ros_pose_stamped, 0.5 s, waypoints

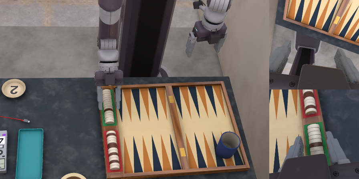R 457 -352 913, 70 -12 -71, -16 -99 0, 49. L 413 -22 1086, 0 0 -100, 0 -100 0, 94. Camera 1294 -640 2198, -55 25 -80, 28 96 10
right_pose: {position: {x: 0.4568, y: -0.3516, z: 0.9128}, orientation: {x: 0.921, y: -0.074, z: 0.382, w: 0.033}}
right_gripper: {position: 0.0491}
left_pose: {position: {x: 0.4134, y: -0.0219, z: 1.0859}, orientation: {x: -1.000, y: -0.001, z: 0.000, w: 0.001}}
left_gripper: {position: 0.0940}

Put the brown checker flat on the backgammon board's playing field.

right_pose: {position: {x: 0.4576, y: -0.3514, z: 0.8913}, orientation: {x: 0.920, y: -0.074, z: 0.384, w: 0.033}}
right_gripper: {position: 0.0410}
left_pose: {position: {x: 0.4136, y: -0.0219, z: 1.0858}, orientation: {x: -1.000, y: -0.001, z: -0.001, w: 0.000}}
